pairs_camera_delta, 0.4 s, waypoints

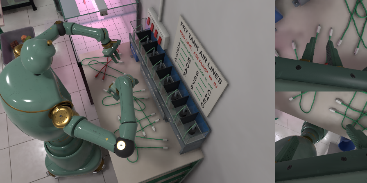R -105 39 1263, -23 37 90, 75 66 -8, 110. L -136 -212 1548, 40 65 64, -45 75 -48, 26. Base. Camera 1351, 2 -53 -85

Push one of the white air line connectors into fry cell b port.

R: position x=+0 y=+0 z=+0 rotation rx=+0.0 ry=-0.1 rz=+0.0 | L: position x=+52 y=+48 z=+62 rotation rx=-2.0 ry=+5.8 rz=+1.3 | base forward=+0 left=+0 turn_left=+0.0
